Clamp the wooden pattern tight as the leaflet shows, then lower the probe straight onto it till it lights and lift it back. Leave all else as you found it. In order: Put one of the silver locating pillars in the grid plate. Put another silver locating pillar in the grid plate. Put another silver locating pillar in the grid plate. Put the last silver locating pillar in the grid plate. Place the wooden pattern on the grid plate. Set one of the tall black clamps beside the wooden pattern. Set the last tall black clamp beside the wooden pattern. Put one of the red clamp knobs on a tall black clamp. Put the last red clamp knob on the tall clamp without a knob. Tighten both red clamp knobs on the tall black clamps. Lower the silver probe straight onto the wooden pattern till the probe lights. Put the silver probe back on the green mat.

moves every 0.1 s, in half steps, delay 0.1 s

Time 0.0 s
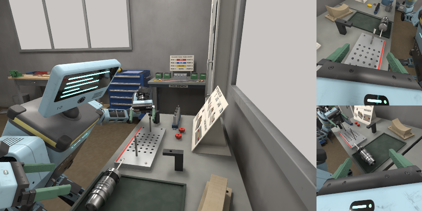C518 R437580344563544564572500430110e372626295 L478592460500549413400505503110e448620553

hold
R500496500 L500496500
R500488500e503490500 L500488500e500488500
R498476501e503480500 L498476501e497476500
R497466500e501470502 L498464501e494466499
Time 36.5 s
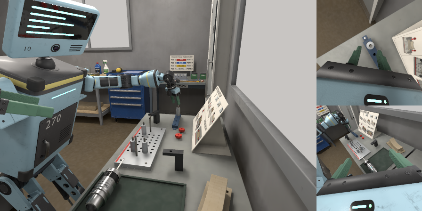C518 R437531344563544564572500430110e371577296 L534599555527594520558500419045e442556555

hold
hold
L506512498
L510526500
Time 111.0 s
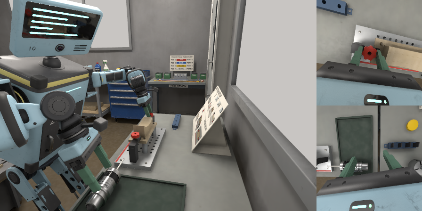C518 R463583344538592498496500400078e378540304 L488598490530595493477500403038e448543568

L500500500
hold
hold
hold
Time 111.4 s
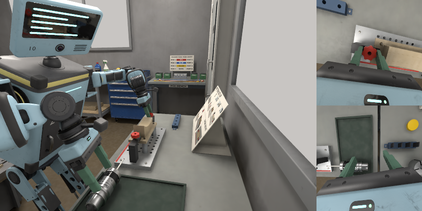C518 R463583344538592498496500400078e378540304 L488598490530595493477500403038e448543568

hold
hold
L500500500500500500514
hold
hold
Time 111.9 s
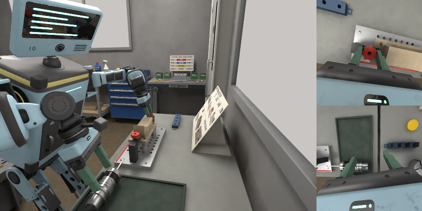C518 R463583344538592498496500400078e378540304 L488598490531595493477500403052e448543568

hold
L501500502500498500500
R501500519500486503500 L501500502501472504500
R503498542500464503476 L500500503502436513500
R507498564499440506500 L498500504500418517500
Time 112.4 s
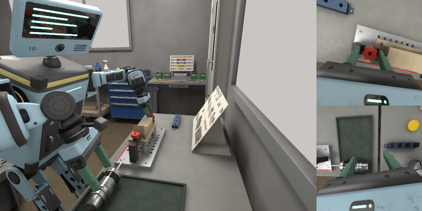C518 R463583347537593501504500400078e379540305 L488598490529596498493500400052e451543564

R509500580497420510500 L498500504497412517500e525494469
R507498587497408510500 L497500502495410516500
R503496582496404508500 L498500501492410516500
R502498573493406508500e567492528 L497500500489412513500
